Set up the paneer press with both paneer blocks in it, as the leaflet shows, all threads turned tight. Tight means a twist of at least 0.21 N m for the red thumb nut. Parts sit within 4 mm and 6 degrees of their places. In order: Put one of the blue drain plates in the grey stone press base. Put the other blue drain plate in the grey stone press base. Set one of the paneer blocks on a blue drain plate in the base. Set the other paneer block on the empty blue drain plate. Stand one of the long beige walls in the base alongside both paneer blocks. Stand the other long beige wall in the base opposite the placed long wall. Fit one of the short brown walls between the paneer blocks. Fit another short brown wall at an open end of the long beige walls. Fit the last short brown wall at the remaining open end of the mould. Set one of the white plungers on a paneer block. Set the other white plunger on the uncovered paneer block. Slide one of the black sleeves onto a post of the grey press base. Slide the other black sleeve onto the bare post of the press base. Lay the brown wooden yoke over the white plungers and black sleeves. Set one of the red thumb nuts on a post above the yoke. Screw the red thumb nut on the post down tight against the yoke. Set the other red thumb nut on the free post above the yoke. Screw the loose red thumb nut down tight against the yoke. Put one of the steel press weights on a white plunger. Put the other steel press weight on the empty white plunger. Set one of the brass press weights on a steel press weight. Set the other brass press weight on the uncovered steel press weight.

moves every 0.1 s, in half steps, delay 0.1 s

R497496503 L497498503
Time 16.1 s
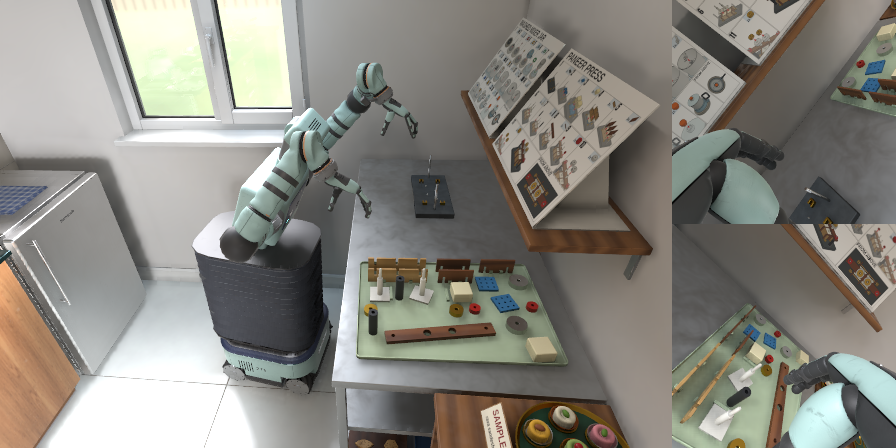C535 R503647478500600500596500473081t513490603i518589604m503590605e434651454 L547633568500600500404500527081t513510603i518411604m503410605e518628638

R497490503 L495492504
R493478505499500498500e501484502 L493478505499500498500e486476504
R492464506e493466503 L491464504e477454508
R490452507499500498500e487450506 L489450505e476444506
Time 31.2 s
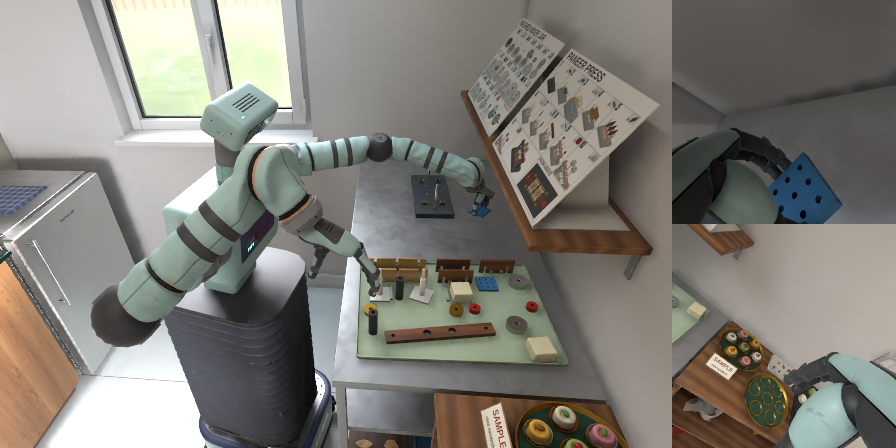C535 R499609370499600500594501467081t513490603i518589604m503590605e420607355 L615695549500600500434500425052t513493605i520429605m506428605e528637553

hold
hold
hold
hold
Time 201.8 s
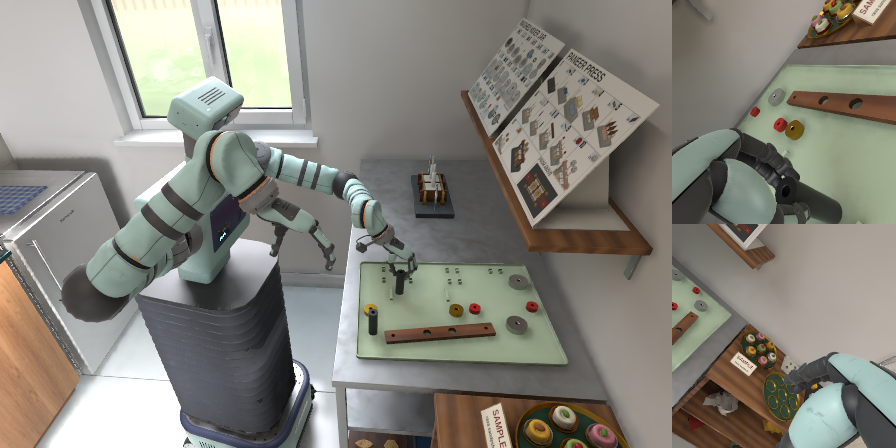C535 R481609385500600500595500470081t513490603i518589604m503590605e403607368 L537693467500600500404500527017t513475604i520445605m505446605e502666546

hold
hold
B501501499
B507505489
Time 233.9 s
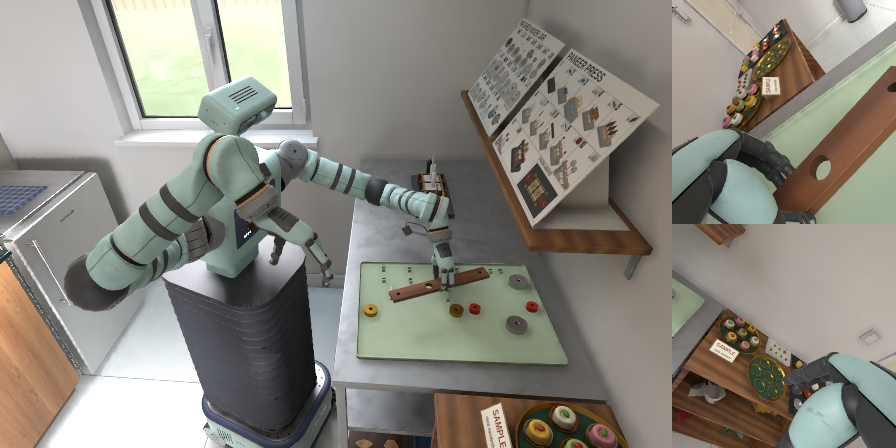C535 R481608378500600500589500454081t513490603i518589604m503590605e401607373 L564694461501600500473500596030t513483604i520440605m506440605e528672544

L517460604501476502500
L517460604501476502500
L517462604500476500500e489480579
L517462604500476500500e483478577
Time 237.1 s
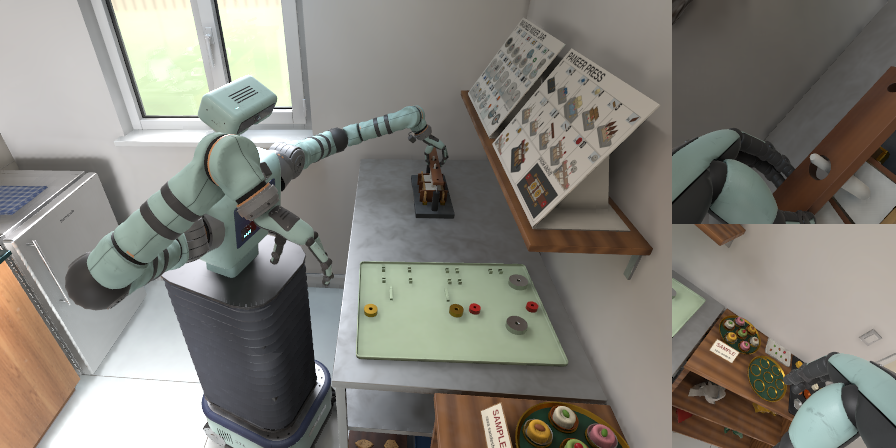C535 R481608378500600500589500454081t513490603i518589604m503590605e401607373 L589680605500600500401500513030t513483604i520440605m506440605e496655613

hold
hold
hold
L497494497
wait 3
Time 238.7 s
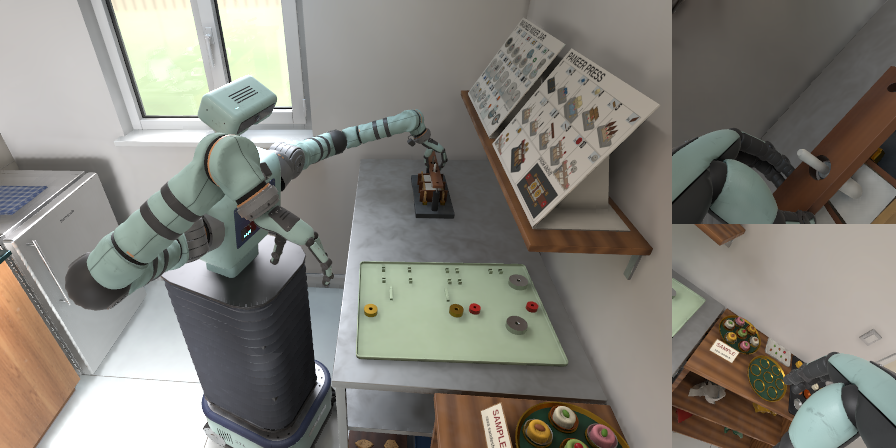C535 R481608378499600500589500454081t513490603i518589604m503590605e401607373 L588684605500600499401500512030t513483604i520440606m506440605e495658613

L496518500
L496508500
hold
hold
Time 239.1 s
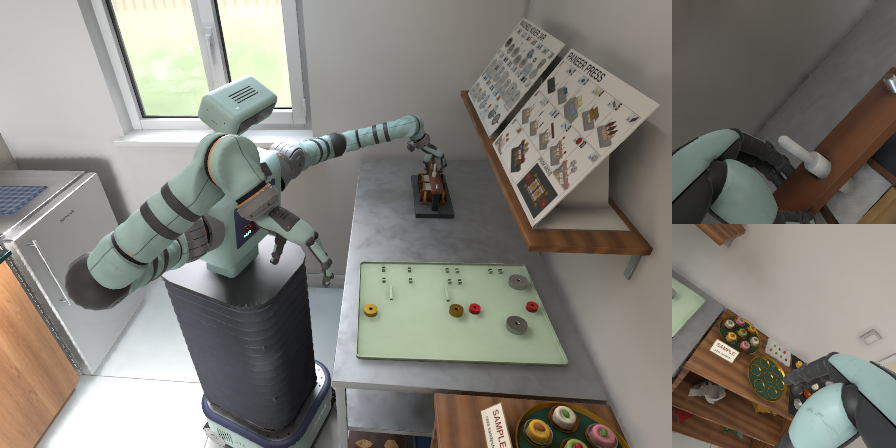C535 R481608378499600500589500454081t513490603i518589604m503590605e401607373 L588688605500600499401500512030t513483604i520440606m506440605e494660613

L497502499t502486497i499507499m500507498
L497508499t500501500i500501500m500501500
Li500499500m500499500
Lt500501500i500498500m500498500
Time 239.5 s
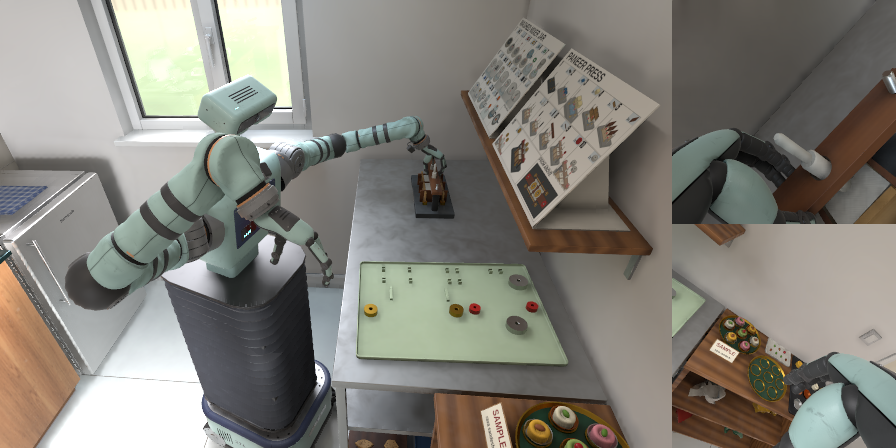C535 R481608378499600500589500454081t513490603i518589604m503590605e401607373 L588690604500600499401500512033t513485604i520439606m506440606e494661612

Lt500501500i500498500m500498500
Lt500502500i500497500m500497500
Lt500507500i500493500m500492500
L497494499i500493500
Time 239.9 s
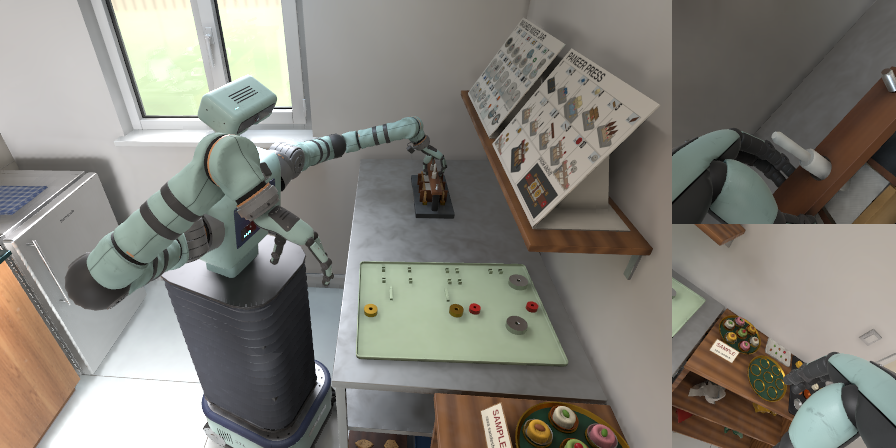C535 R481608378500600500589500454081t513490603i518589604m503590605e401607373 L588690604500600499401500512037t513486604i520437606m506437606e494661612

L497478499t500504500m500495499
L497456499
L497430493
L496412482
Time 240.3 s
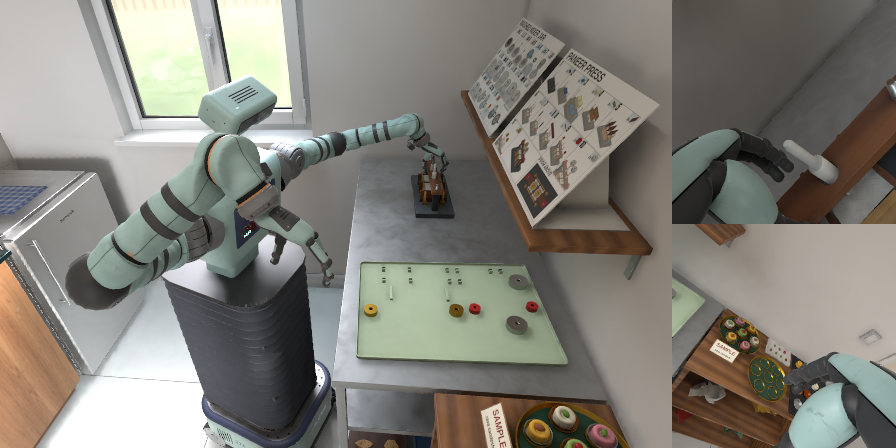C535 R481608378499600500589500454081t513490603i518589604m503590605e401607373 L588685604500600499401500512049t513492604i520430606m506430605e494658613

L496416456500504500500
L498434429500510500500
L498466409500512500500e520486487
L496496399500514500500e520504485
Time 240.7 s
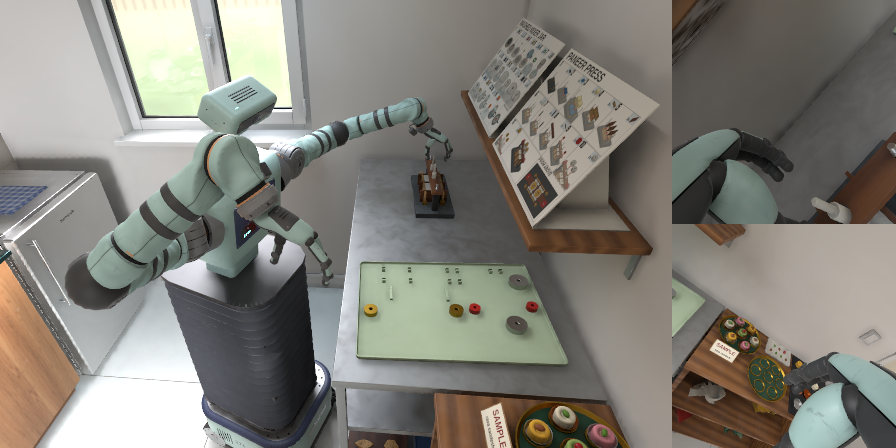C535 R481608378500600500589500454081t513490603i518589604m503590605e401607373 L588669595500600499401500516049t513492604i520430606m506430605e497648613

L497516397497514499500e523508483
L497524399497514499500
L497526399500514500500
L497526397498514501500
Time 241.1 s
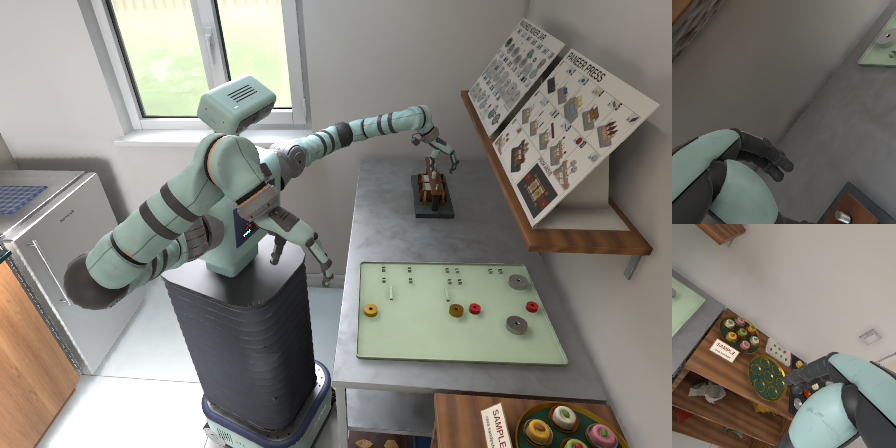C535 R481609378499600500589501454081t513490603i518589604m503590605e401607373 L588671573500600500403500526049t513492604i520430606m506430605e502649609

L496526395497514499500
L497526397497514499500
L497526397497514499500
L497526397499514498500e541542445
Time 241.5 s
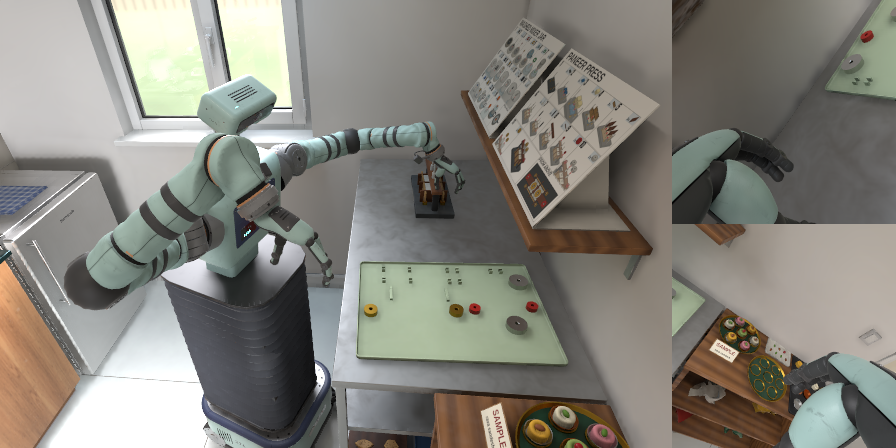C535 R481608378499600500589500454081t513490603i518589604m503590605e401606373 L588678550500600500407500536049t513492604i520430606m506430605e510654602

L497524397500514500500
L497524397498514501500
L497524399499514498500
L496526401499512498500
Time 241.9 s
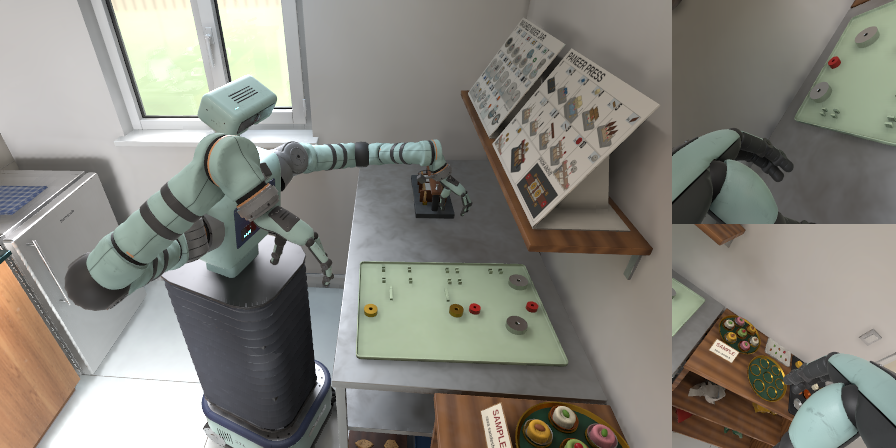C535 R481608378500600500589500454081t513490603i518589604m503590605e401607373 L588684526499600500411499545049t513492604i520430606m506430605e519661589

L496526401497512499500
L497524399497514499500
L497524399500514500500
L496526399500512500500
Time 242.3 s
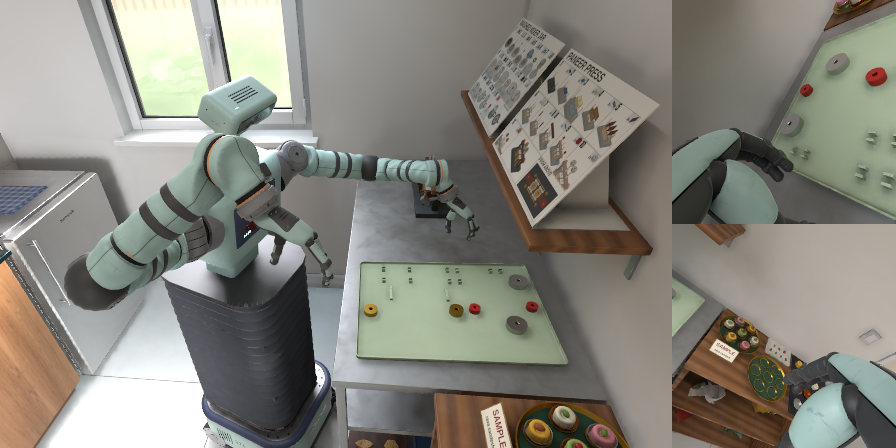C535 R481608378500600500589500454081t513490603i518589604m503590605e401607373 L588691504500600500416500554049t513492604i520430606m506430605e525667573

L496526401499512498500
L498524400499512498500
L498524400499514498500
L496526401499514498500
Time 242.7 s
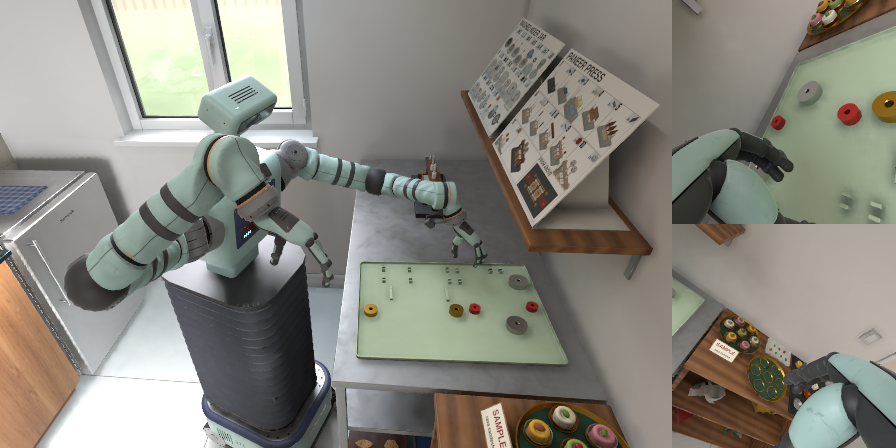C535 R481608378500600500589500454081t513490603i518589604m503590605e401607373 L587698478500600500422500563049t513492604i520430606m506430605e529670550

L497528403499514498500
L498528409499516498500
L498526429
L499522452
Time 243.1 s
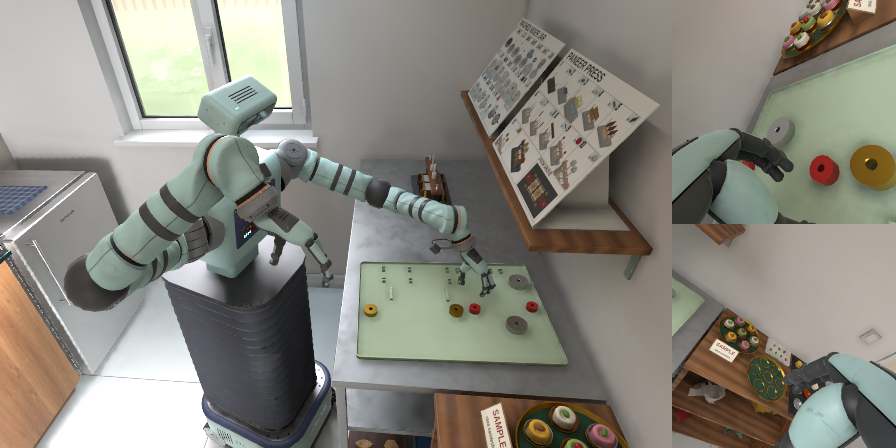C535 R481609377500600500589500454081t513490603i518589604m503590605e401607373 L587704458500600501430499571049t513492604i520430606m506430605e528669534

L499512478
L499502498498500501500
hold
hold
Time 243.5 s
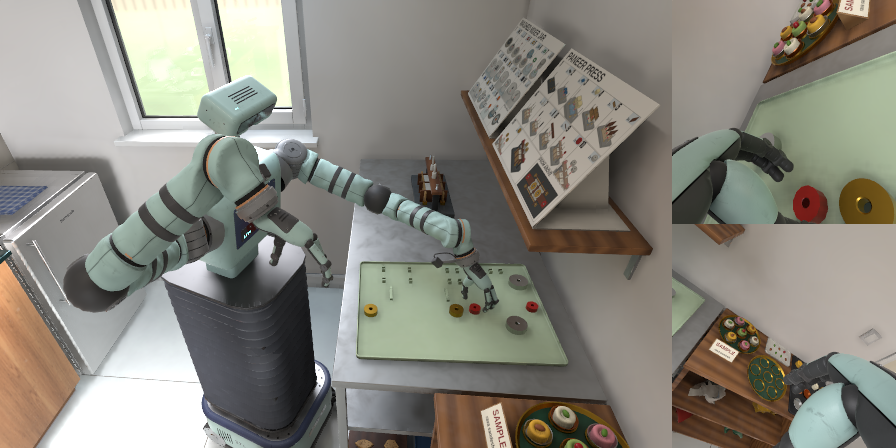C535 R480609377500600500589500454081t513490603i518589604m503590605e401607373 L587707451500600500430500572049t513492604i520430606m506430605e527668527

hold
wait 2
L500498504
L501498506
hold
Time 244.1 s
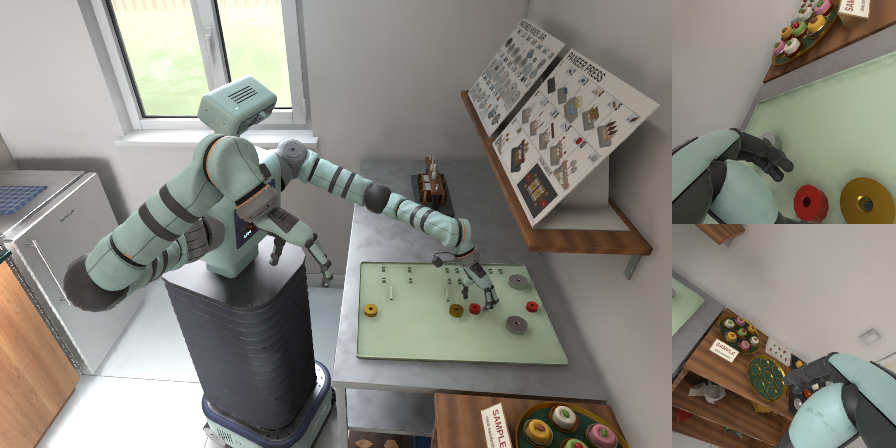C535 R480609377500600500589500454081t513490603i518589604m503590605e401607373 L587707452500600500430500572049t513492604i520430606m506430605e527668527

hold
hold
L496512502t500498500
L496526502t500491500i500503500m499503500
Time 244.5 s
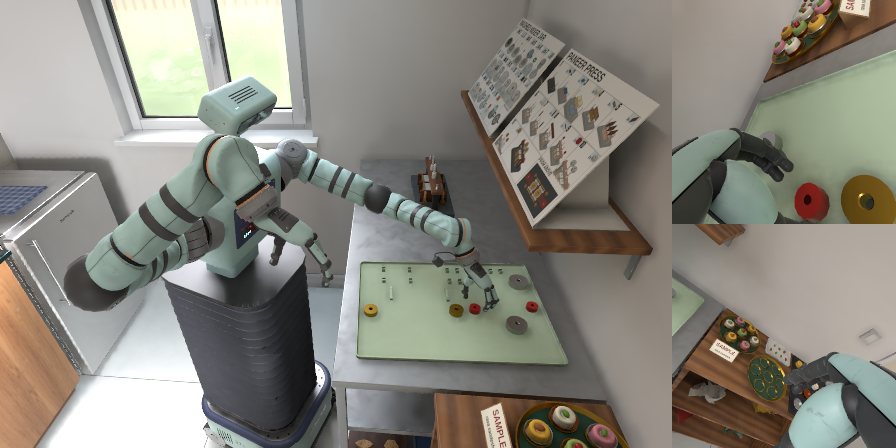C535 R480608377500600500589500454081t513490603i518589604m503590605e401607373 L588708452500600500430500572049t513492604i520430606m506430605e527668527

L497522503t499497500i500501499m500502500
L499510503t500494500i500502500m500503500
Lt500502500i500501500m500501500
Lt500502500
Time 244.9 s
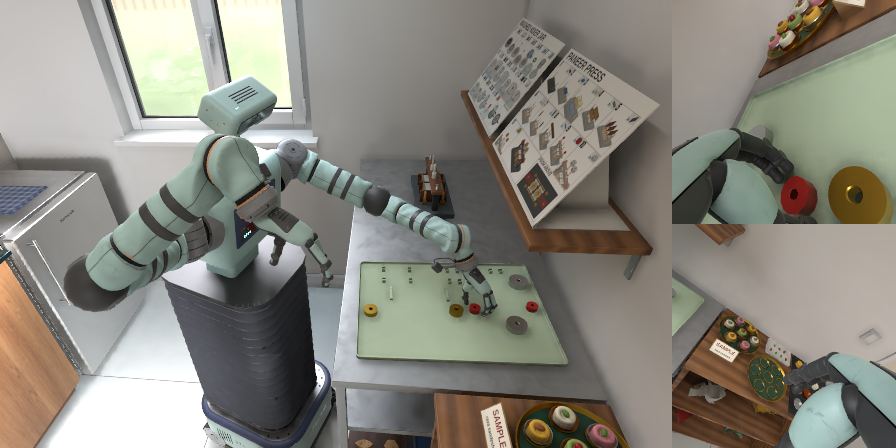C535 R481609377500600500589500454081t513490603i518589604m503590605e401607373 L588713452500600500430500572041t513486605i520432605m506433605e526670527

hold
L497498503
Lt500497500i500503500m500502500
L496498502t500491500i500509500m500508500
L496500502t500488500i500512500m500512500
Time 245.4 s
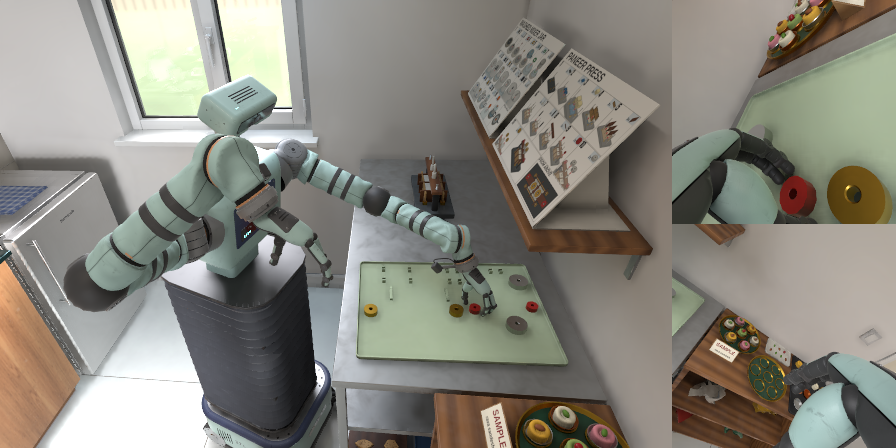C535 R480609377500600500589500454081t513490603i518589604m503590605e401607373 L587713452500600500430500572040t513487605i520434606m505434605e526670527

Lt500498500i500503500m500503500
Lt500494499i499504499m500503499
Lt501487496i499507498m500505498
Lt502479494i499511497m500510497
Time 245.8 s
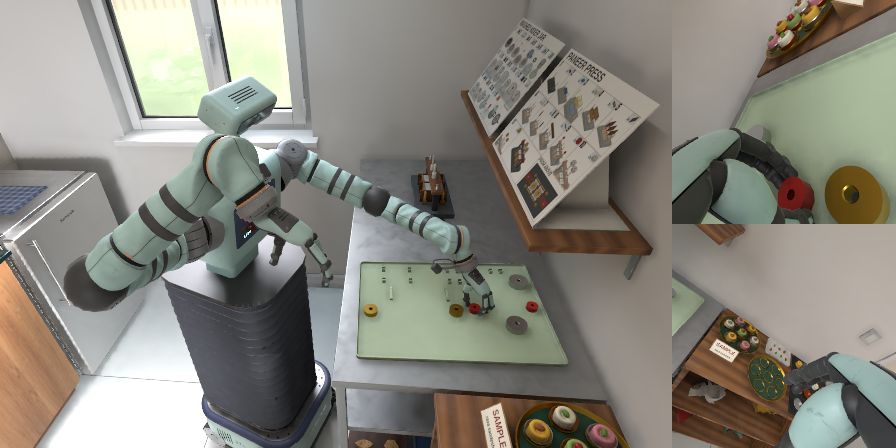C535 R480609377500600500589500454081t513490603i518589604m503590605e401607373 L587713452500600500430500572025t513479604i520442605m505441605e526671527

hold
L498494505i498511497
L496482517
L497468534m499509497
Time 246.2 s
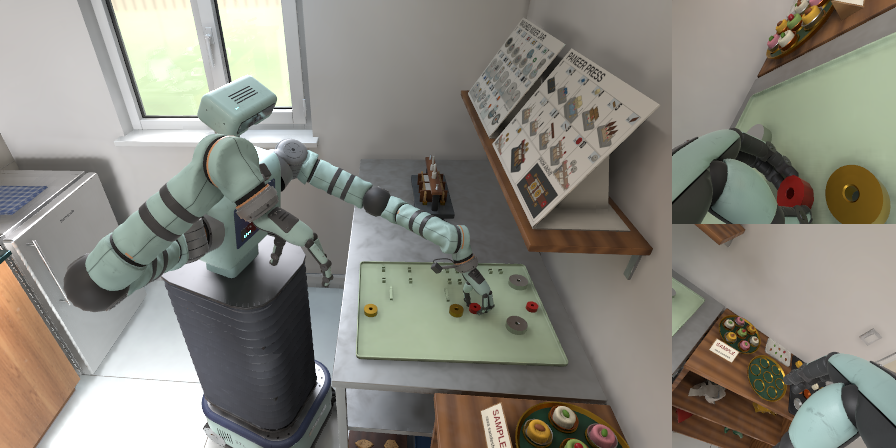C535 R480609377500600500589500454081t513490603i518589604m503590605e401607373 L587713452500600500430500572022t513477604i520443605m506442605e526671527

L497460564500498500500
L498460590500494500500
L497462604500494500500
L496464606498494501500
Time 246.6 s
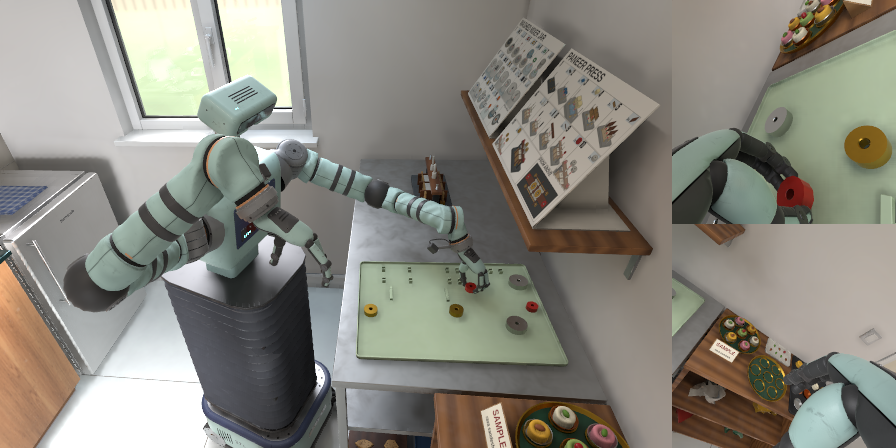C535 R480609377500600500589500454081t513490603i518589604m503590605e401607373 L587705467501600500428500570022t513478604i520443605m505443605e528672541

L496466606499494503500
L498466606501494502500
L498466606501494502500
L496466606501494502500
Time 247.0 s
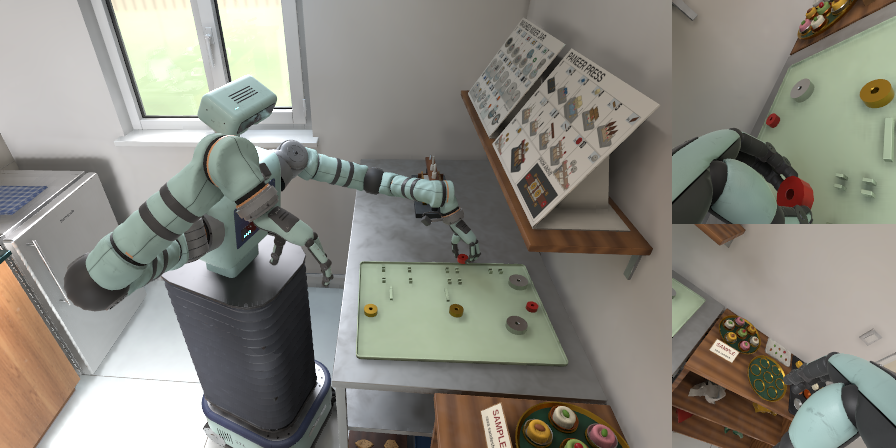C535 R481608378500600500589500454081t513490603i518589604m503590605e401607373 L586698491501600500425501566022t513478604i520443605m505443605e527672562

L496466606500494500500
L498466606500494500500
L498466606501494502500
L498466606501494502500
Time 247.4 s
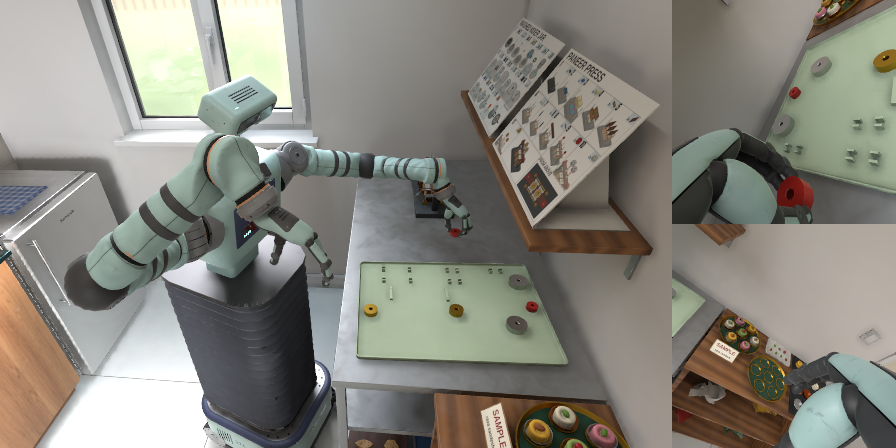C535 R481608378500600500589500454081t513490603i518589604m503590605e401607373 L586691514501600500422501563022t513478604i520443605m505443605e522667581

L496466606501494502500
L496466606500494500500e465472559
L497466604500494500500e462472554
L497466604501494502500t500482494i499510497e463470546
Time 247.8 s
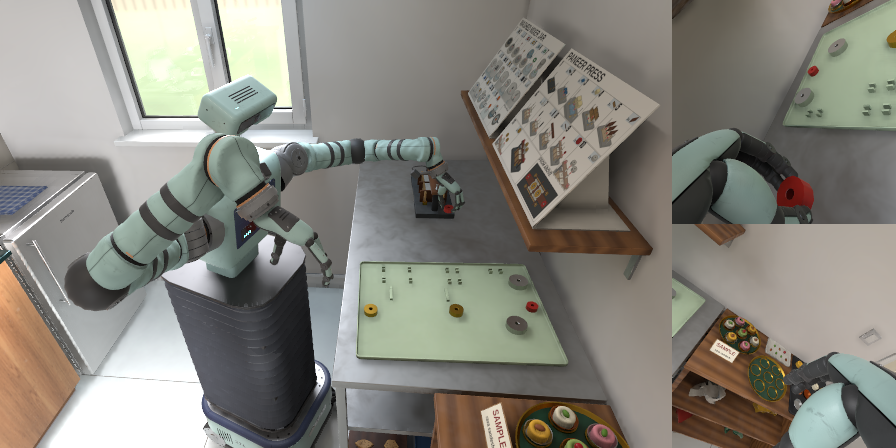C535 R481608378500600500589500454081t513490603i518589604m503590605e401607373 L585684537501600499420501559022t513478604i520443605m505443605e514660596

L497466604503494501500
L497470604502492499500
L495476605500492500500
L495484598501494502500
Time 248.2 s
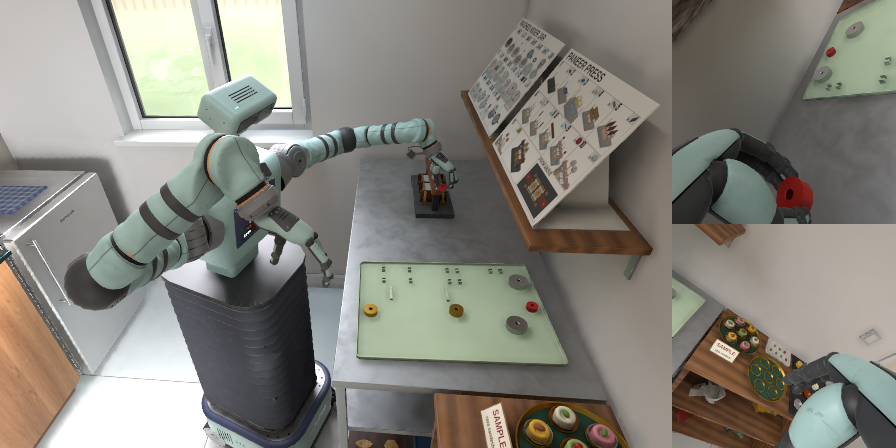C535 R481608378500600500589500454081t513490603i518589604m503590605e401607373 L585677561500600499417501555022t512478604i520443605m505443605e505653607

L496506571503496501500
L498524540502498499500
L499520518
hold
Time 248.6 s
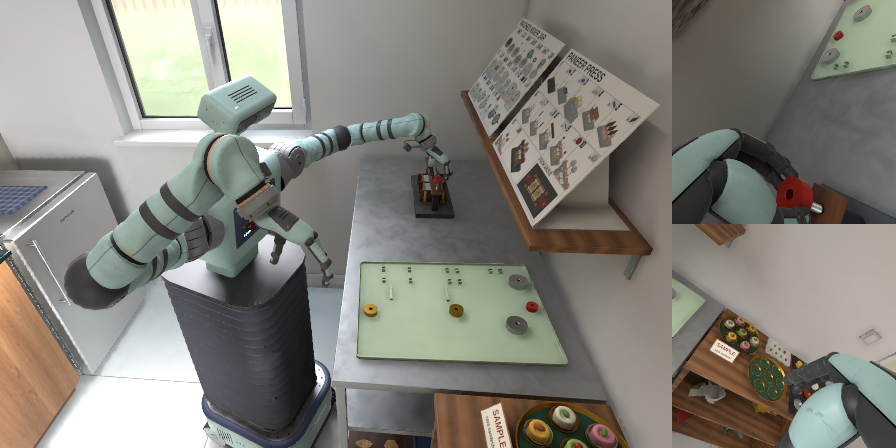C535 R481608378500600500589500454081t513490603i518589604m503590605e401607373 L585680574500600500415500553022t511478604i520443605m505443605e499653611

hold
Lt503482494
hold
hold
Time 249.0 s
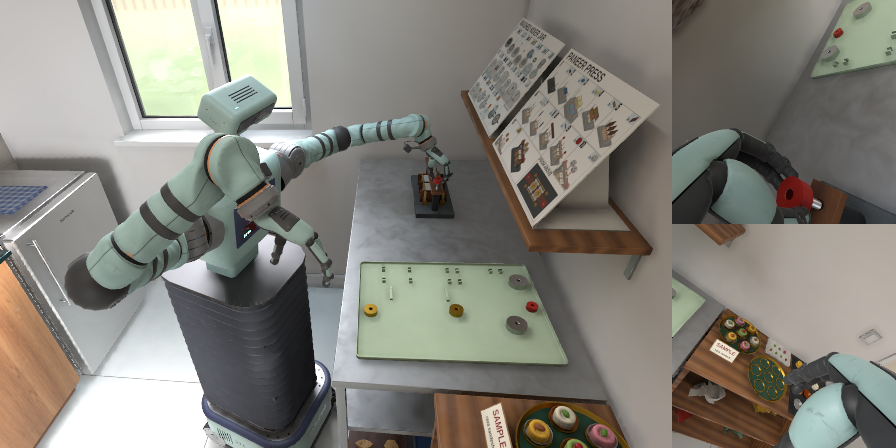C535 R481608378500600500589500454081t513490603i518589604m503590605e401607373 L585680574500600500415500553022t512478604i520443605m505443605e499653611

L497496497
L496496495
hold
hold
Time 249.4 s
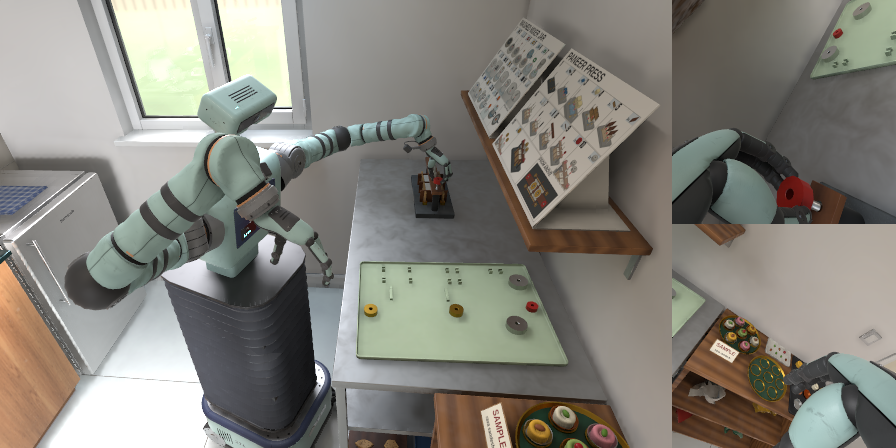C535 R481608378499600500589500454081t513490603i518589604m503590605e401607373 L585680574500600500415500553022t512478604i520443605m505443605e499653611

hold
L496502502e501510497
L494506502e501514497
L496510500
L497514499
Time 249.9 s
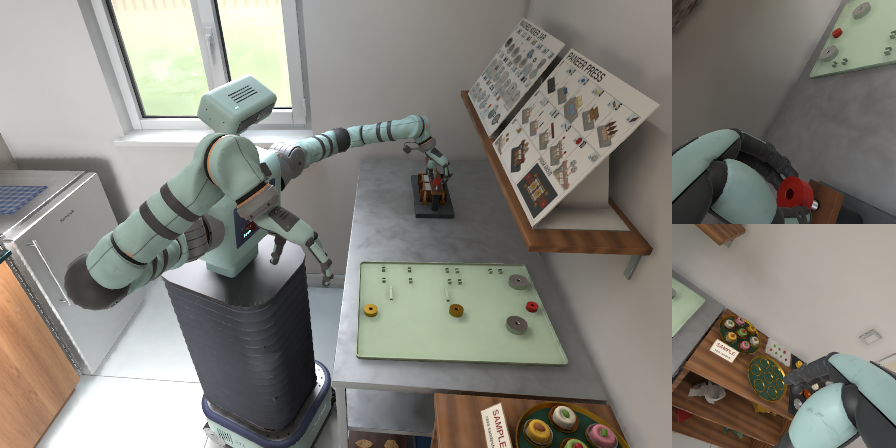C535 R481608378499600500589500454081t513490603i518589604m503590605e401607373 L585681574500600500415500553022t512478604i520443605m505443605e499655611

L497508499
hold
hold
L496506502
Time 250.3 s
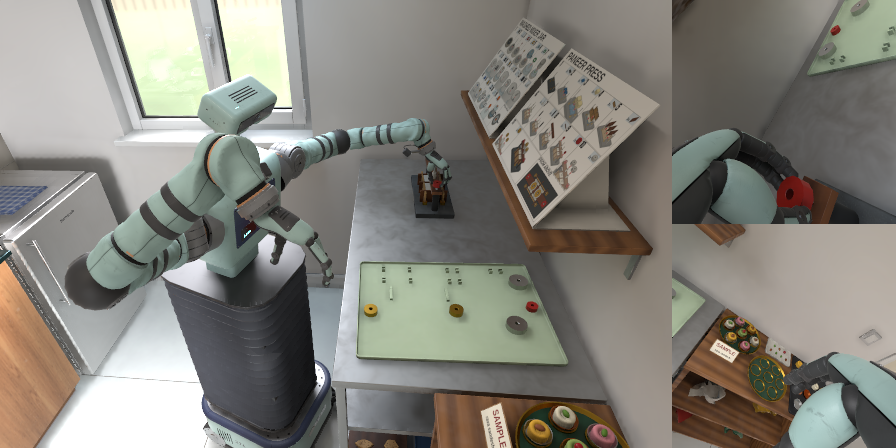C535 R481608378499600500589500454081t513490603i518589604m503590605e401607373 L585683574500600500415500553022t512478604i520443605m505443605e498656611

L496514502500504500500
L498510501500524500500
L497500499500544500500
L497496499500552500500
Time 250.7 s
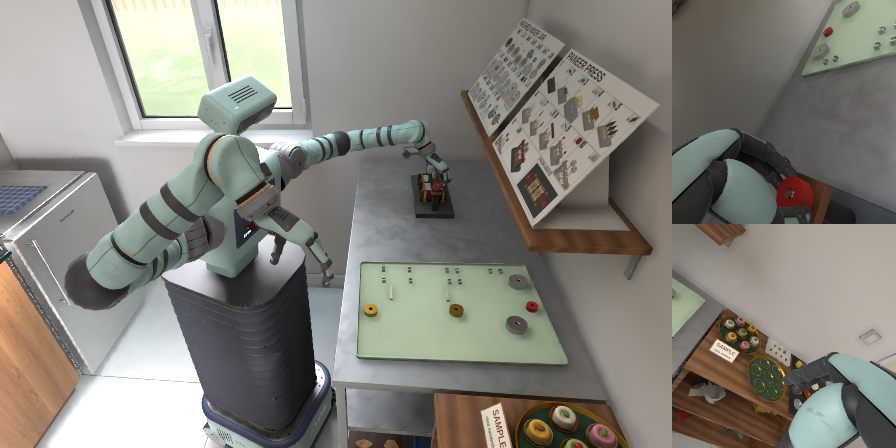C535 R481608378500600500589500454081t513490603i518589604m503590605e401607373 L585686574500600500420500560022t513477604i520443605m505443605e499658610

L497498499500550500500
L497496499500530500500
L497496499500510500500
hold
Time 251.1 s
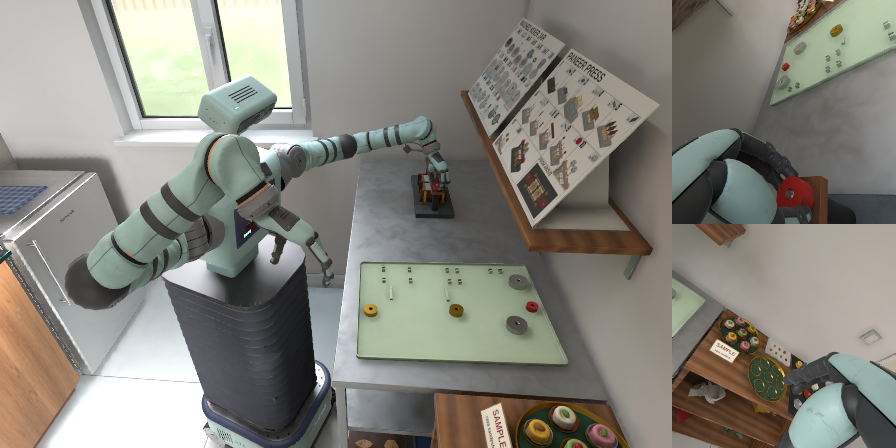C535 R481608378499600500589500454081t513490603i518589604m503590605e401607373 L585686574500600499444500583022t513478604i520443605m505443605e504659606

hold
Lt500491498i499505499m500504499
Lt500501500i500501500m500501500
Li500499500m500499500
Lt500501500i500498500m500498500
Lt500501500i500497500m500497500
Lt500502500i500497500m500497500
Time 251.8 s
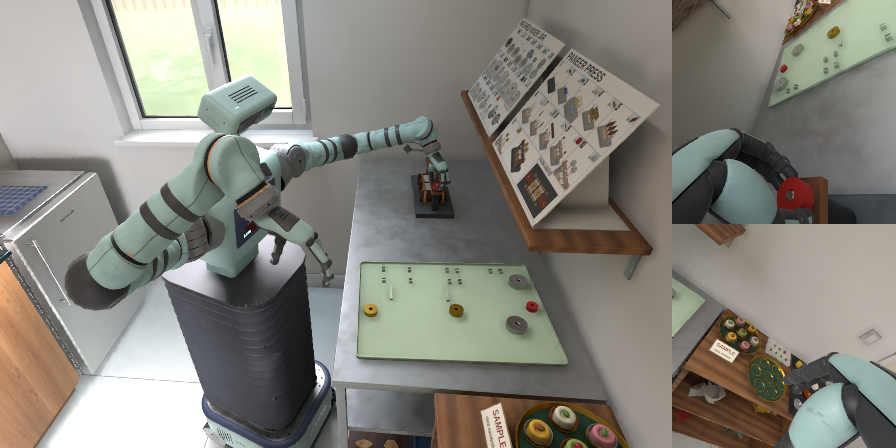C535 R481608378499600500589500454081t513490603i518589604m503590605e401607373 L585686574500600500444500583027t513480604i520441605m504441605e504659606

Lt500509500i500492500m500492500
Lt500514500i500487500m500487500
Lt500516500i500485500m501485500
Lt500511500i500490500m501490500
hold
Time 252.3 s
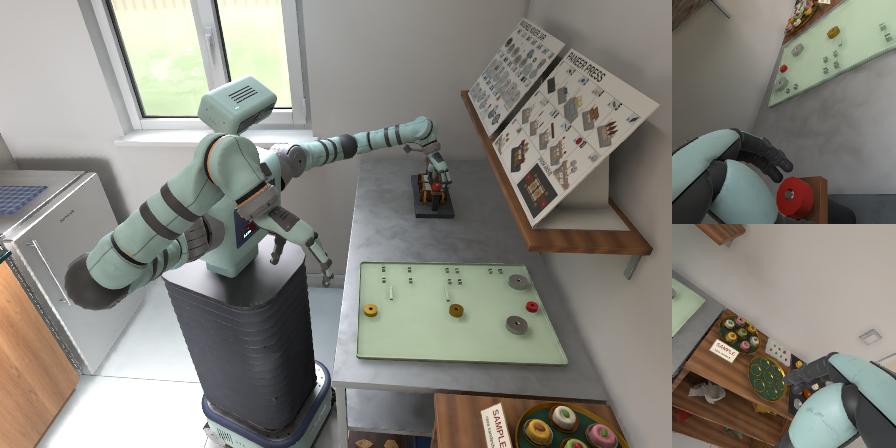C535 R481608378499600500589500454081t513490603i518589604m503590605e401607373 L585686574500600500444500583052t513493604i520428605m505428605e504659606

hold
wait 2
L498498501
L498502501
L497502499
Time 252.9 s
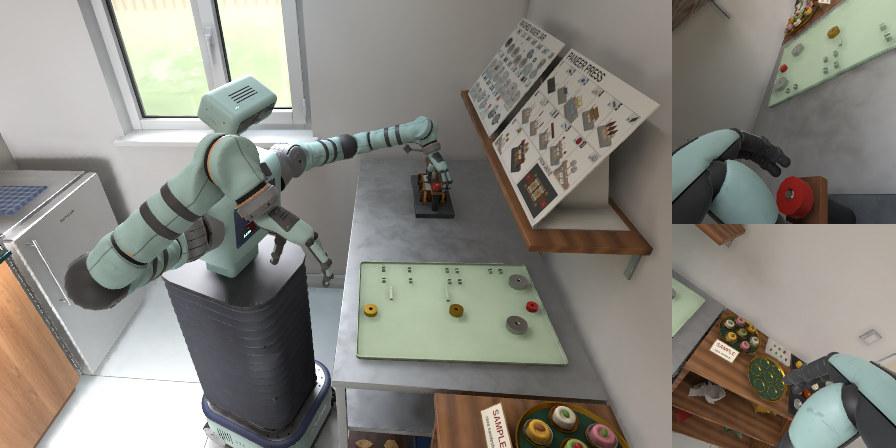C535 R481608378500600500589500454081t513490603i518589604m503590605e401607373 L585686574500600500444500583063t513499604i520423605m505423605e504659606

hold
hold
L510496483
L521496467
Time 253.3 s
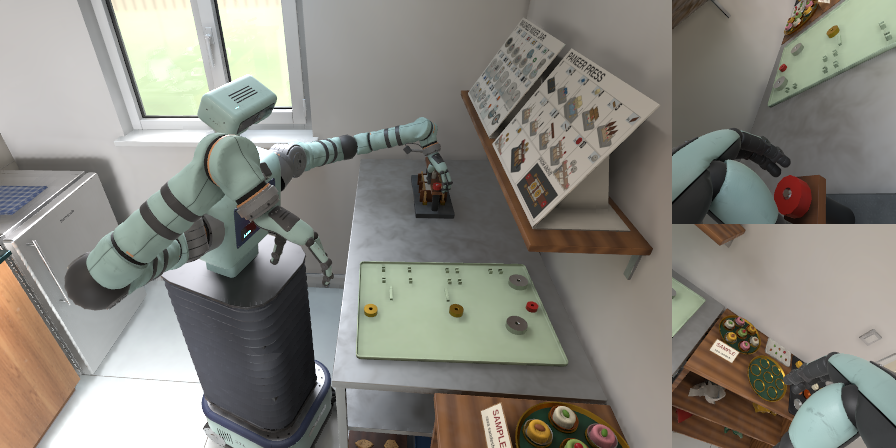C535 R481608378499600500589500454081t513490603i518589604m503590605e401607373 L585687574500600500444500583063t513499604i520423605m505423605e504660605

L523496477
L522498495
L520498496
L519496488t498495500
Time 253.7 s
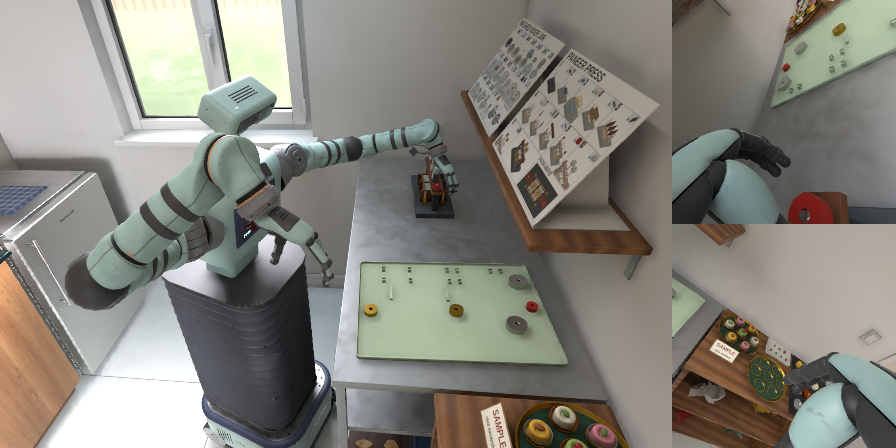C535 R481608378500600500589500454081t513490603i518589604m503590605e401607373 L590687570500600500444500583067t514503604i520423605m505423605e509660601

L513496479t499493501
L505496472t501492501
L494496470t504492501
L482494473t509492501
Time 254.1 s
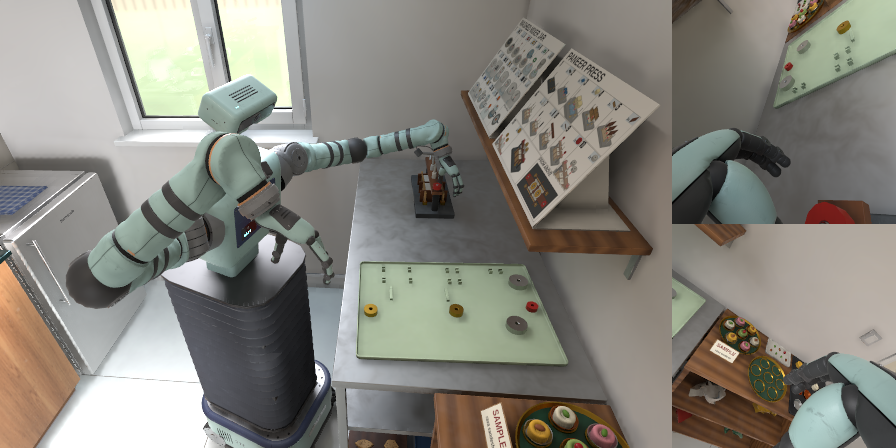C535 R481608378499600500589501454081t513490603i518589604m503590605e401607373 L593687567500600500445500583066t505502603i520423605m505423605e513660597

L473496483t513494502
L469496494t516500501
L470498506t514506501
L475498517t509510500
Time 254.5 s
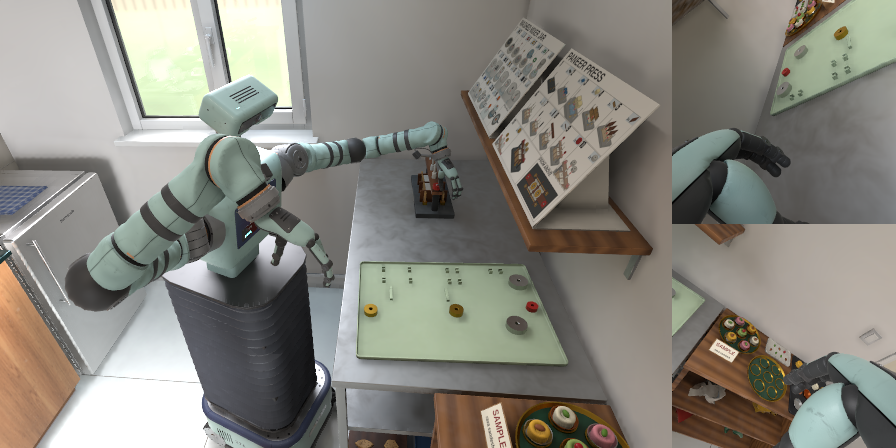C535 R481609377499600500589501454081t513490603i518589604m503590605e400607373 L590686562500600500445500584052t511488605i520423605m505423605e510660600

L484498522t504510500
L493500525t498507500
L503500523t494503500
L512496517t493500500
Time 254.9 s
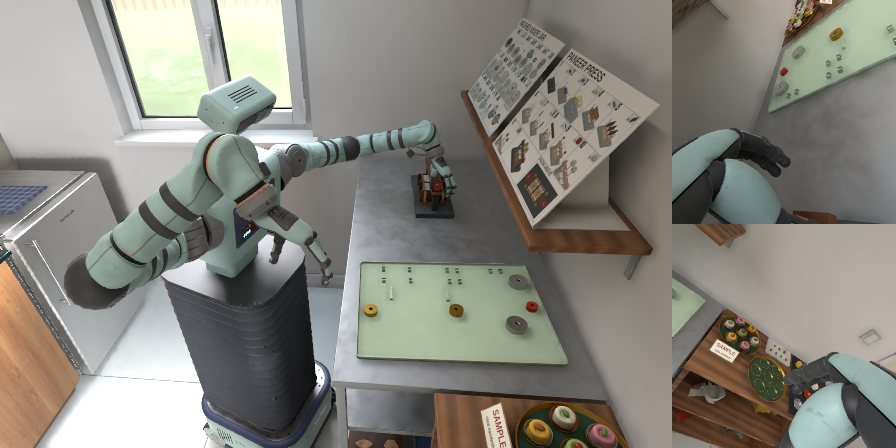C535 R480608378500600500589500454081t513490603i518589604m503590605e401607373 L586687567500600500444501583062t520498605i520423605m505423605e507660603

L517496510t493499499
L521496504
L521496493t493495500
L517496484t494494500
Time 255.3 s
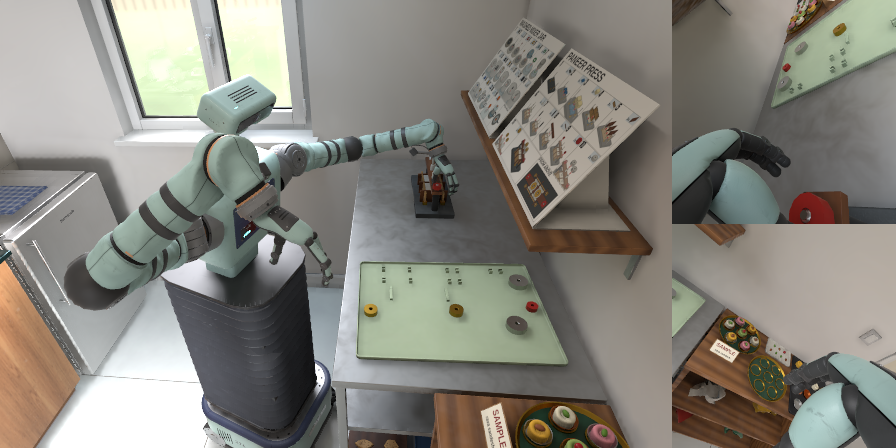C535 R480608378500600500589500454081t513490603i518589604m503590605e401607373 L590687570500600499444500583067t515503604i520423605m505423605e509660601

L511494476t497493500
L502494471t501493501
L491494474t505494501
L480494478t508495501
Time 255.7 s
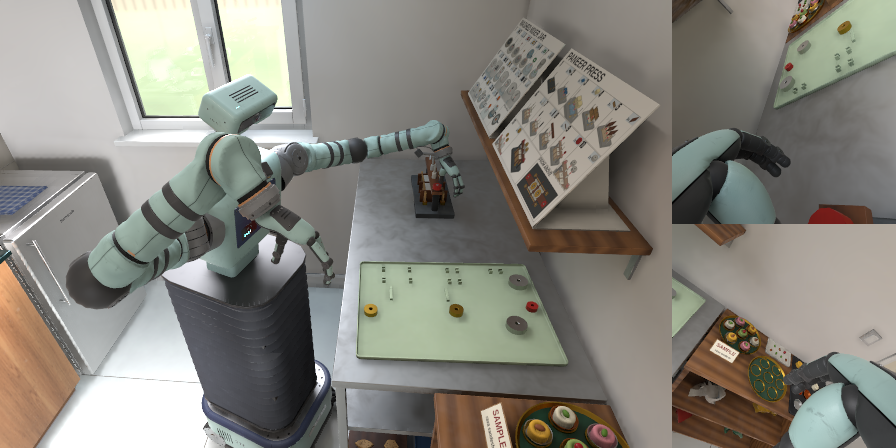C535 R481608378499600500589501454081t513490603i518589604m503590605e401607373 L593687566500600500445500583063t504499603i520423605m505423605e513660597

L473496488t511498501
L470496496t513503501
L470498506t513509501
L475500517t510513501
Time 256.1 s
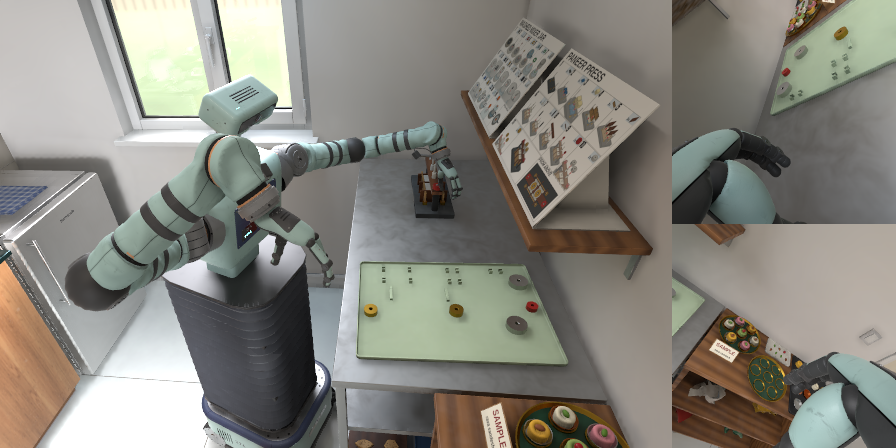C535 R481609377499600500589501454081t513490603i518589604m503590605e400607373 L590686563500600500445500583051t509486604i520423605m505423605e510660600

L485500526t505513500
L497500528t500511499
L505498522t496504499
L511496515t494500500
